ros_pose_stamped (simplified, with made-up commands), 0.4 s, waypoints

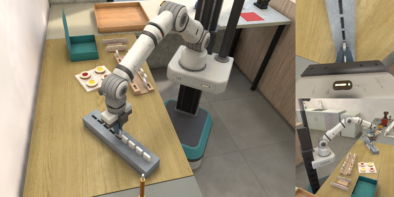R 723 -133 895, -1 0 -100, -94 33 1, 7. Base. Camera 1229 176 1612, -69 -26 -68, -39 92 4
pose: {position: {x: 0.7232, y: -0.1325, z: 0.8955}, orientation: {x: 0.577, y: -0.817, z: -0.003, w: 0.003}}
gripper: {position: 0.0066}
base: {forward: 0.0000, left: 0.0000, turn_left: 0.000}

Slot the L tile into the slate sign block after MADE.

pose: {position: {x: 0.7232, y: -0.1325, z: 0.8795}, orientation: {x: 0.578, y: -0.816, z: -0.001, w: 0.001}}
gripper: {position: 0.0000}
